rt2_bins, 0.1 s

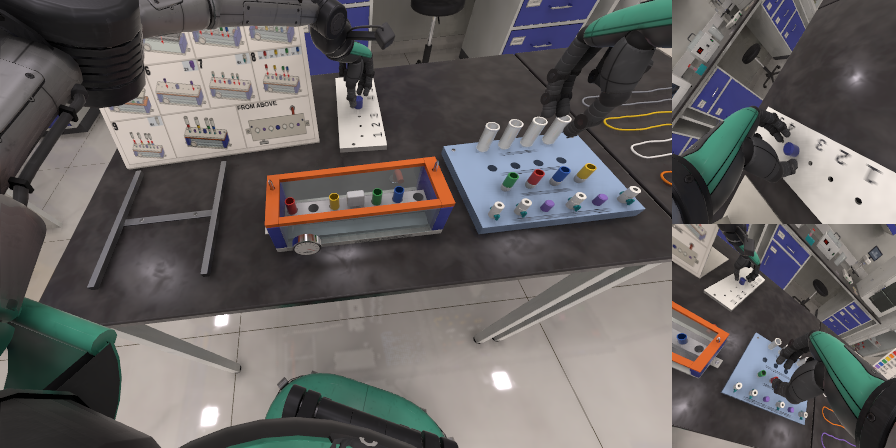R 509 -143 1013, 0 -1 -100, 94 33 -1, 23, tips 15 28 124, 23 66 125, 6 66 125, -10 40 66, -21 40 60. L 741 170 863, 1 0 -100, -98 19 -1, 36, tips 15 -21 125, 23 -72 125, 6 -72 125, -10 -40 66, -21 -39 60. Base. Head 17 46. Camera 154 24 1230, 52 21 -83, 29 -96 -5

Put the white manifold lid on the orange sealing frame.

0 128 128 128 128 128 128 194 128 128 128 128 128 128 128 128 128 128 128 128 128 128 128 128 128 127 128 128 128 159 128 128 128 128 128 128 128 128 128 128 128 128 128 128 128 128 128 128 128 128
